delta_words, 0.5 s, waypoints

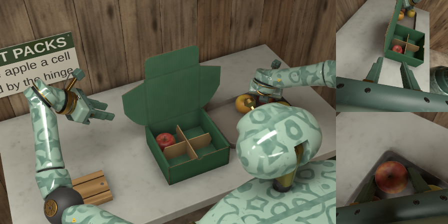R 316 1029 1162, 20 80 57, 95 -1 -32, 69. L -213 838 897, 67 64 38, 50 0 -87, 40. Base. Camera 1070, -3 69 73, 100 4 0

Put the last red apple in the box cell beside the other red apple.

R up 14 close 7 L right 0 B500500500
